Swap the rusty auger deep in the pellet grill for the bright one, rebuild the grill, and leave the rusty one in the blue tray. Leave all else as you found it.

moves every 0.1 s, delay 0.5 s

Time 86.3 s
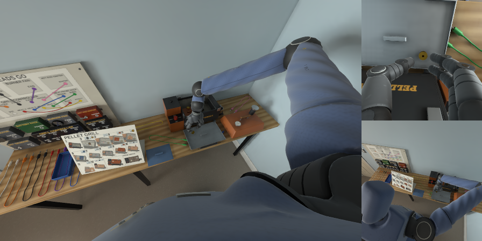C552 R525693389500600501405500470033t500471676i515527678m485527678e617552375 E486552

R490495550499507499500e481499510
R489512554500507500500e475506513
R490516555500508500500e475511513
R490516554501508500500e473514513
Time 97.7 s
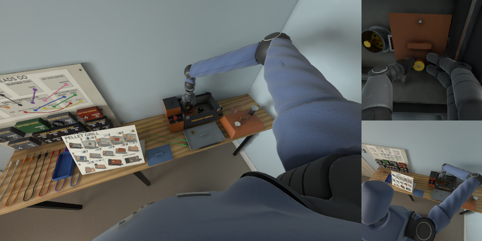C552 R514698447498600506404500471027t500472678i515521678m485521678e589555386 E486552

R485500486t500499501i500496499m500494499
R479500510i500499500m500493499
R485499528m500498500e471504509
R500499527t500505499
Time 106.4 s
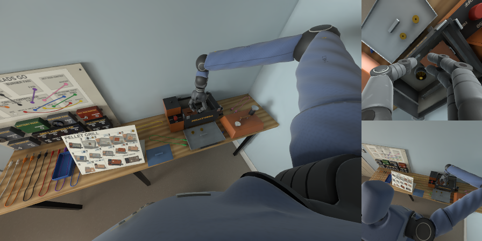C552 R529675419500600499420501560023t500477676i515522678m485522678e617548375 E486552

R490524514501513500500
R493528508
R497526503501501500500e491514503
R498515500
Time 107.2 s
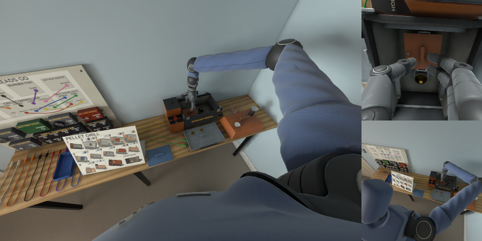C552 R520690434500600499470501596024t500476676i515522678m485522678e603560381 E486552

hold
R500510499500499500500
R500520498500498500500
R500520498
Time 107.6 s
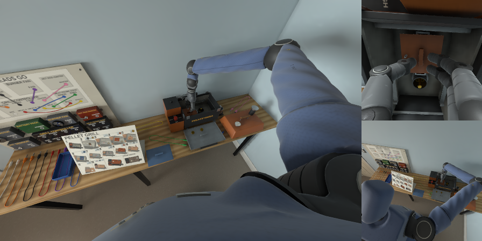C552 R519690434500600500470500596024t500476676i515522678m485522678e602559382 E486552

R499513499
R499506498
hold
Rt500504500i500496500m500496500
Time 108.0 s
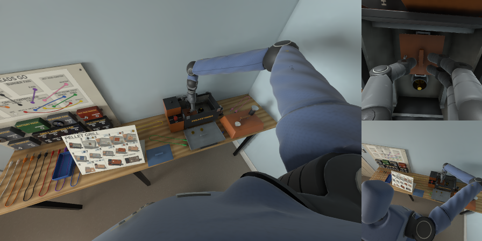C552 R520695434500600500469500595024t500476676i515522678m485522678e602562382 E486552

hold
Rt500504500
Rt500504500i500496500m500496500
Rt500504500i500496500m500496500
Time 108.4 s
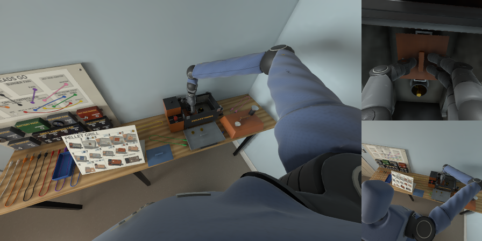C552 R520699434500600500469500595023t500477676i515522678m485522678e601564382 E486552

Rt500504500i500496500
Rt500504500i500496500m500496500
Rt500504500i500496500m500496500
Rt500504500i500501500m500499500
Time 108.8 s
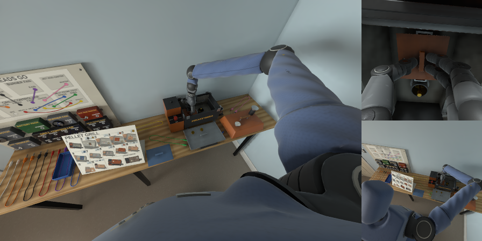C552 R520699434500600500469501595017t500479676i515518678m485518678e601564382 E486552

Rt500505498i500496499m500497499
Rt500518492i500487494m500487494
Rt500528484i500477489m500477489
R499501499t500531483i500475488m500475488
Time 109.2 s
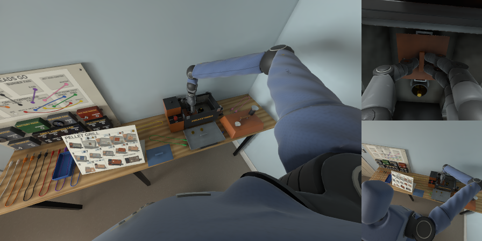C552 R520698434500600499469501595010t500483677i515515678m485515678e601564382 E486552

hold
Rt500529484
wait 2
R499495498
R499489498
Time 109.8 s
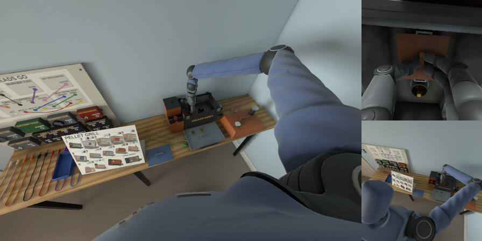C552 R520699434500600500469500595005t500485675i515513677m485513677e601564382 E486552

R499484499
R499481499
R500473498e504486499
R502463499e506481499
R510454504e511476496
R521451508500498500500e518474493
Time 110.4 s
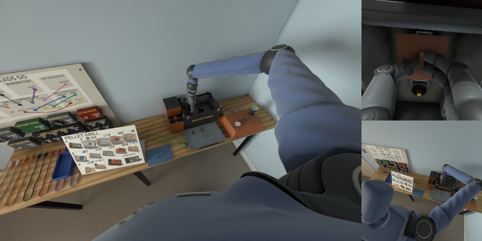C552 R520696434500600500469500595005t500485675i515513677m485513677e602563381 E486552

R528460513500489500500
R534479513499480500500
R539486518500474500500
R545491520500471500500e515489492
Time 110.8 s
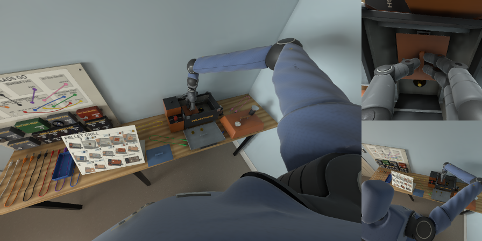C552 R521683434500600500469500595005t500485675i515513677m485513677e606553380 E486552

R550492523500471500500e514488492
R554493524500471499500e514491492
R557494524501471499500e514495492
R556494524501471500500e510494494
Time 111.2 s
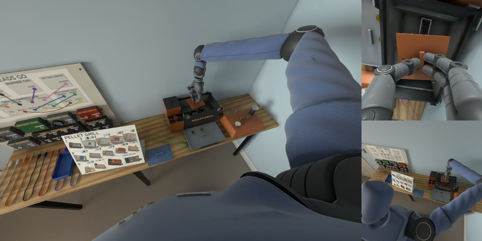C552 R534670440499600500449500586005t500485675i515513677m485513677e615546376 E486552

R555494524500471500500e506495496
R555494525501471499500e501496499
R554496525501471499500e499497500
R552498523501471500500
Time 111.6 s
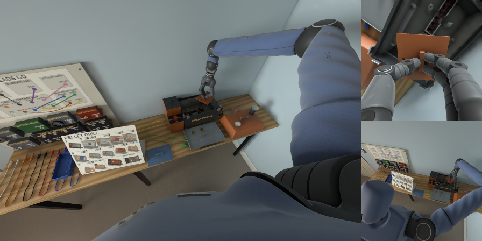C552 R557668451500600499417500556005t500485675i515513677m485513677e622541372 E486552

R546506520501470500500e494513505
R539516517501472499500e490521508
R531533513501483499500e484526511
R523547510501493499500
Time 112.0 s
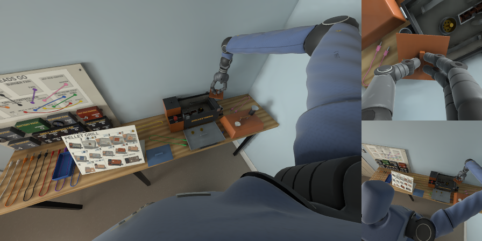C552 R582666462499600499401500515005t500485675i515513677m485513677e625538370 E486552

R513556505
R504560501
R499557498e481552507
R498551497
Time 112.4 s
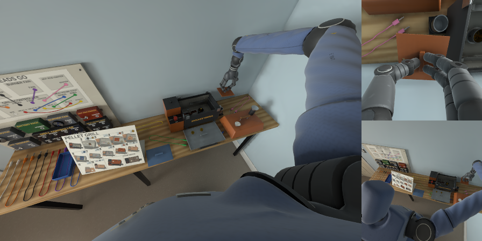C552 R600670470499600499403499476005t500485675i515513677m485513677e624542371 E486552

R498540496501501500500
R498529497
R498519498
R498512498
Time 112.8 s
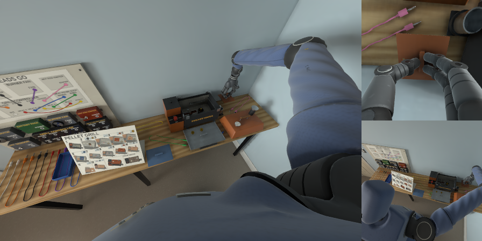C552 R608697474500600499405500470005t500485675i515513677m485513677e615562375 E486552

R499504498
hold
R499501497
hold
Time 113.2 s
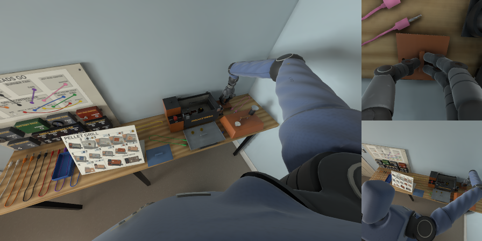C552 R608713473500600499404500471005t500485675i515513677m485513677e611571376 E486552

R499498499500500500500
hold
R499498498
hold
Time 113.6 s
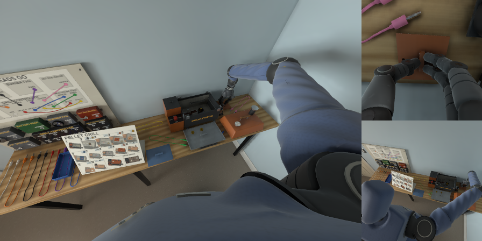C552 R608716474500600500404500471005t500486675i515513677m485513677e610574377 E486552

R499497498
hold
hold
hold
Rt500527486m500477489
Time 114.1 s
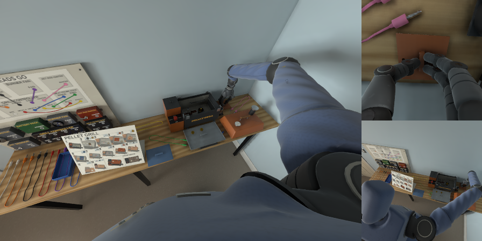C552 R608716474500600500404500471005t500485675i515513677m485513677e610574376 E486552

Rt500513494i500488495m500489495
Rt500499500i500500501m500500501
Rt500498500i500502500m500502500
Rt500498500i500503500m500503500
Rt500498499i500504499m500504499
Rt500497500i500504500
Ri500503500
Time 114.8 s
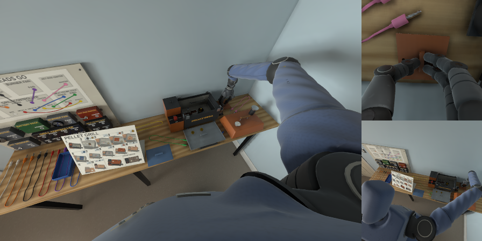C552 R608716474500600500404500471007t500484675i515514677m485514677e610574376 E486552

Rt500498501i500503501m500503501
R499488497t500498501i500503501m500503501
R499471497t500497501m500503501
R500455497i500502500
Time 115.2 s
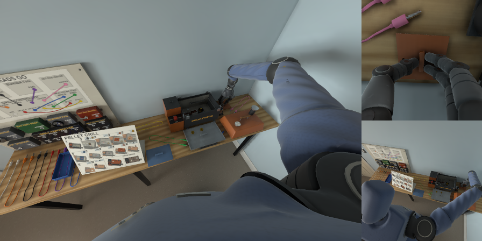C552 R608715474500600500404500471014t500481675i515517677m485518677e610574376 E486552

R499443497t500499500i500501500
R498439497
R495438496e506467499
R488444493498502501500
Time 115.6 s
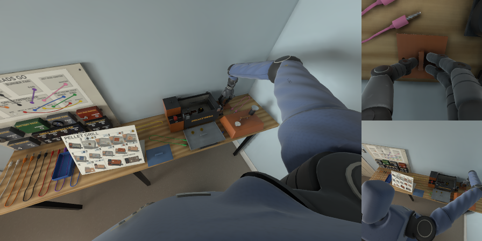C552 R608710473500600500404500471020t500479676i515521678m485520678e613570375 E486552

R478450489497505504500
R469465484495510508500
R464479481494516513500
R458493478493520516500
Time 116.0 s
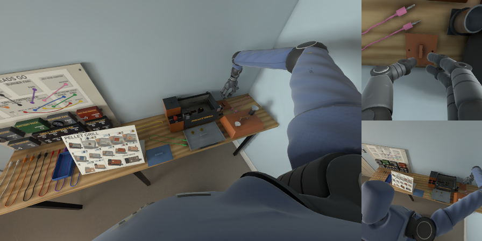C552 R607686473500600501404500471021t500477676i515521678m485521678e622554372 E486552

R452501475492522518500
R449506474492521518500e517524490
R447507473492521517500e518526486
R446507473491520517500e516529487
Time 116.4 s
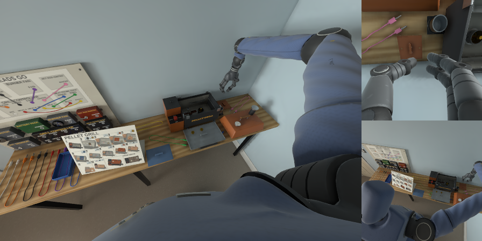C552 R595670467488599497402488486021t500478676i515521678m485521678e629547368 E486552

R447508473488519517500e510530489
R446509473486517517500
R447509473485516517500
R449510474484517517500
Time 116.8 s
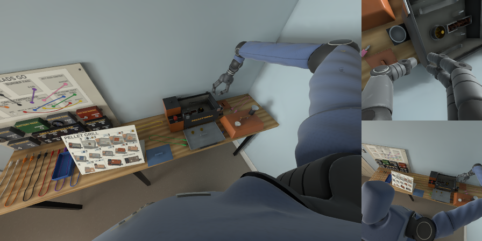C552 R572671457463593494409465520021t500478676i515521678m485521678e637556362 E486552

R453511476484517517500
R458514478484516517500e504538487
R464517481485515516500
R469524484490511511500
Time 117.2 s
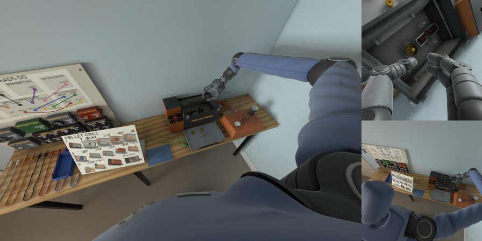C552 R548675446441580491428452550021t500478676i515521678m485521678e642569357 E486552

R473532486496505506500
R480534489
R489531494500501501500
R497519498
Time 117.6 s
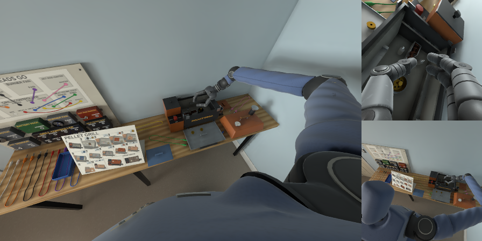C552 R529681437422562491454453575021t500478676i515521678m485521678e644584352 E486552

R499506498
R500500498
hold
hold
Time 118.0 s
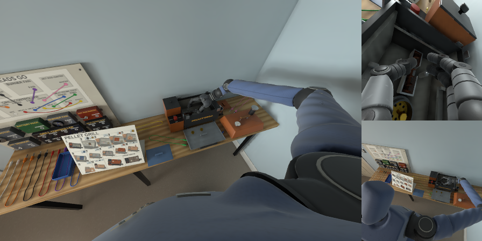C552 R522695434419558492459454579021t500478676i515521678m485521678e641594351 E486552

R500503498
R500509498500501499500
R500512498
R500511498
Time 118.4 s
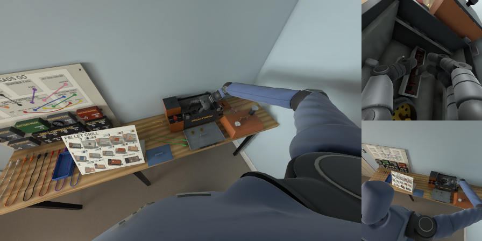C552 R521697434419558492460454579021t500478676i515521678m485521678e640595351 E486552

R500510498e494504504
R499509498t500499501
R498506499t500498501
R499504498
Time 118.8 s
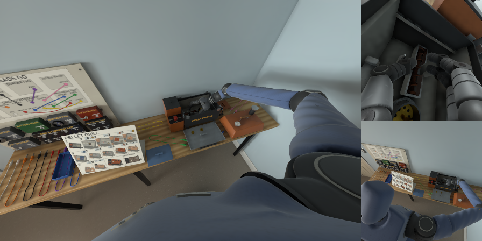C552 R522701433419558493460455580021t500478676i515521678m485521678e640597351 E486552

R499502498t500497501
R499500498
Rm500499500
Rt500498501i500495500m500501500
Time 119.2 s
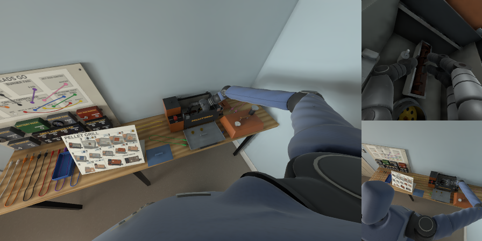C552 R522705433419558493460454580020t500479676i515521678m485521678e638598351 E486552

Rt500499500
Ri500495500
Ri500495500
Ri500495500
Ri500495500
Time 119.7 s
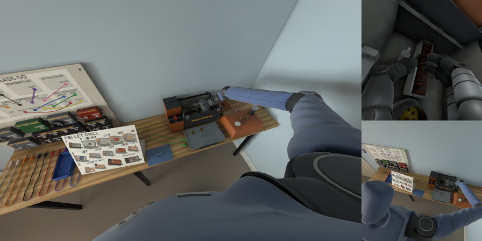C552 R522706433419558493460454580021t500478676i515521678m485522678e638599351 E486552

Ri500499500
Rt500513496i500490496m500490497
Rt500525489i500480491m500480493
Rt500532483i500474486m500474489
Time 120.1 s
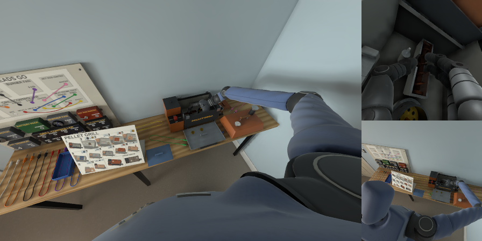C552 R522706433419558493460454580017t500479676i515515679m485522678e638599351 E486552

Rt500528486i500476488m500478491
Rt500530483i500474486m500477489
Rm500477490
hold
Rt500530484
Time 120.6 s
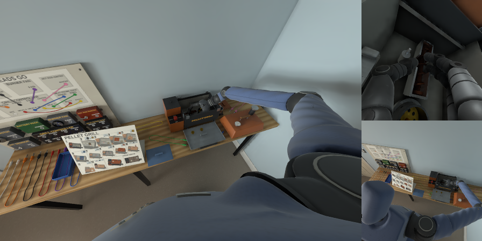C552 R522706433419558493460454580013t500481676i515513678m485520677e638599351 E486552

hold
R499497499
R499494499
R499492499t500530484i500475487m500475489
R499490500t500526486i500492497m500472488
R499487499501500498500
R499485499502500495500
